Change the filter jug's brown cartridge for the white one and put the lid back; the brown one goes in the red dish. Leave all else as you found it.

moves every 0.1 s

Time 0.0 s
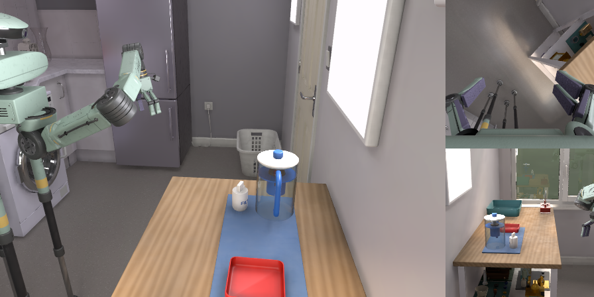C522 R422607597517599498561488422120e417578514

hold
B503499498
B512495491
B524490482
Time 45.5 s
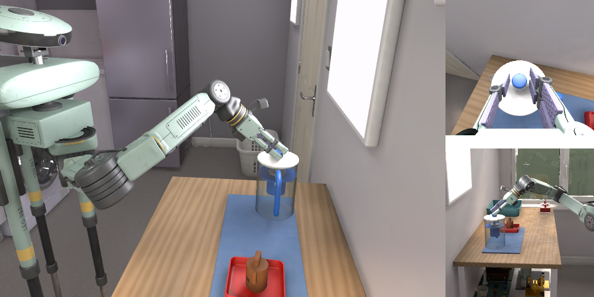C522 R539600484574567511515500401039e438590413

R491483499500500500532
R479473497501500498500
R469468496500500497538
R461467494500500497500
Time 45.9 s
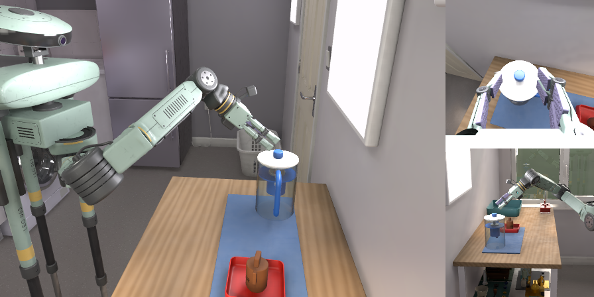C522 R530589483576564511515500401071e433586411

R460470495500500497529
R467478495501500497500
R476484497
R489493498
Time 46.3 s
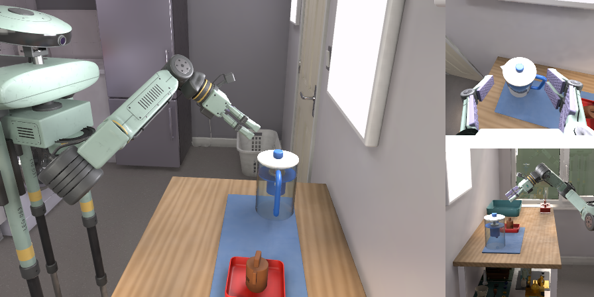C522 R518581481578562512515500401096e424583408

R496497500500500500500
hold
hold
hold
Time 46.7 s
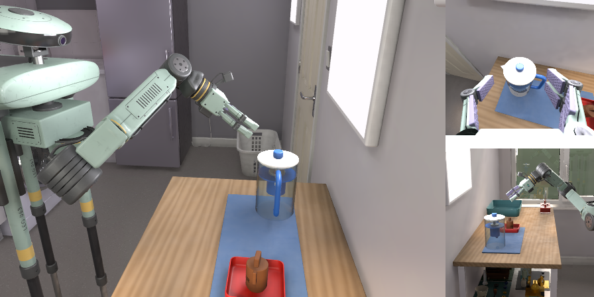C522 R517581481578562512515500401096e424583408

hold
hold
hold
hold
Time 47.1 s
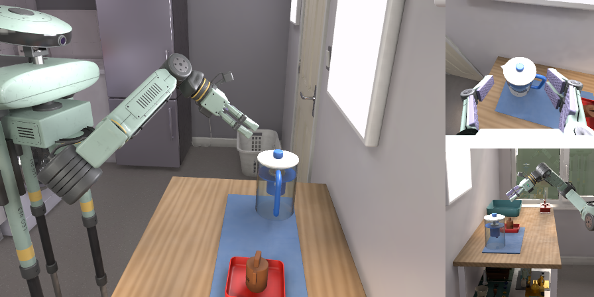C522 R517581481578562512515500401096e424583408

done
